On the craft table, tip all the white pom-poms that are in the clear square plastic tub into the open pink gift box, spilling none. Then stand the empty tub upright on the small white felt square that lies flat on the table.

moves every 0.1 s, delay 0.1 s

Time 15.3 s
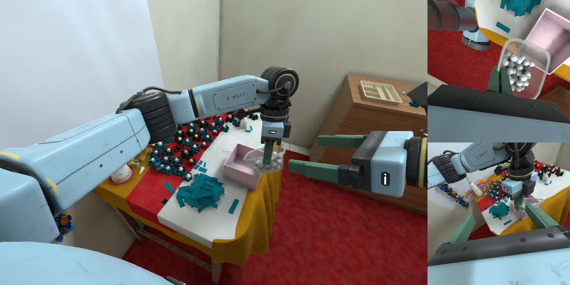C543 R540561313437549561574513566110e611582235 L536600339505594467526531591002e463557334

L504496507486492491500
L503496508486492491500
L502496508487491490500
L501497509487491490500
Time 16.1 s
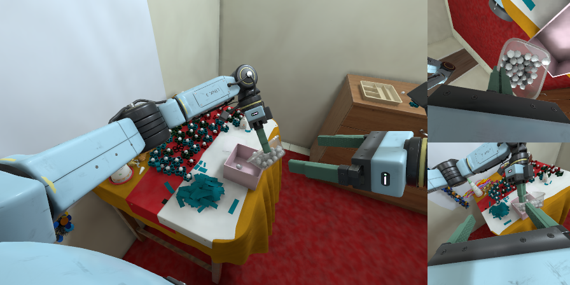C543 R540561313437549561574513566110e611582235 L537597346538571440517558580002e458563333

L497498508492494492500
L496499508493494493500
L496499507494495493500
L496498507494495492500
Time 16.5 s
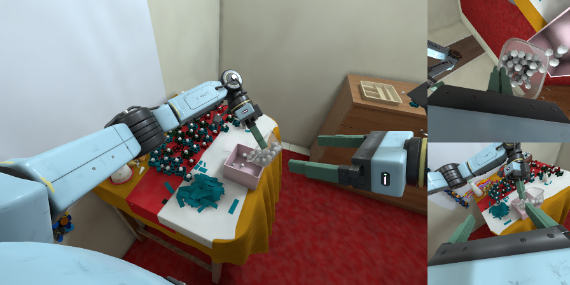C543 R540561313437549561574513566110e611582235 L535596350551558437518565574002e454566332

L496499506493495492500
L495499507494496493500
L495500507494496493500
L495500506494495492500
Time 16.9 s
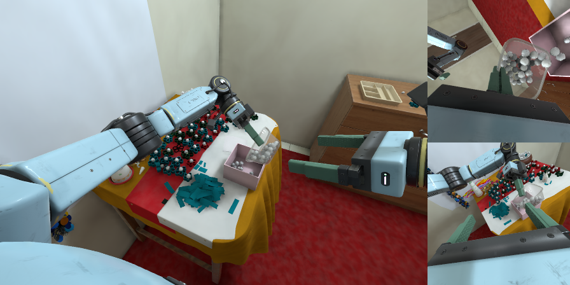C543 R540561313437549561574513566110e611582235 L534596352561546435521569569002e452569331

L495500506494495492500
L494500506494495492500
L494500506494495492500
L493501505494495491500
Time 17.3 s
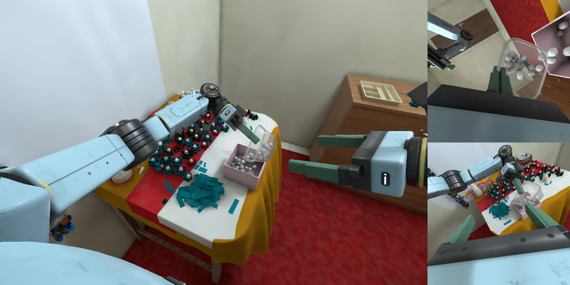C543 R540561313437549561574513566110e611582235 L531596355570532437524573564002e449573330

L493501506495494491500
L492502506494494490500
L492502505494495490500
L494502503496496492500
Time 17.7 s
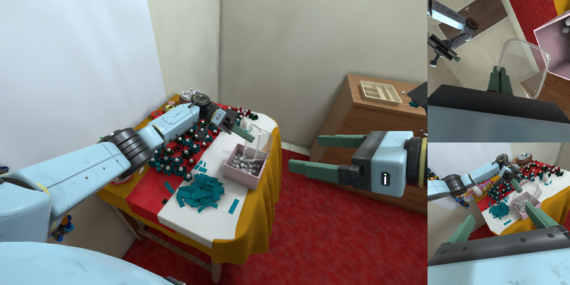C543 R540561313437549561574513566110e611582235 L527597358580514441530575559002e445578327

L496501502497497494500
L498501501
hold
hold
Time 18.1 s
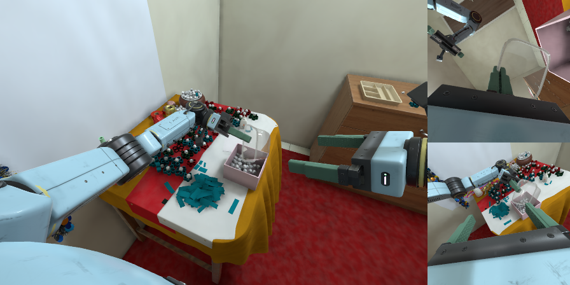C543 R540561313437549561574513566110e611582235 L526597359582508443532575558002e445580326

hold
L498498501504502500500
L496496502508504501500
L493496503514508501500
L491496504520512501500
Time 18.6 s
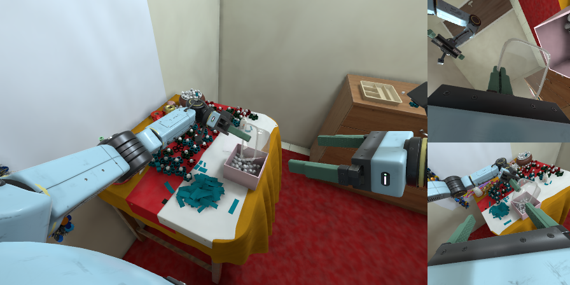C543 R540561313437549561574513566110e611582235 L526596359580512442534572561002e445578327

L490498507525515502500
L488502509528517503500
L488505511529517503500
L488507513530517502500
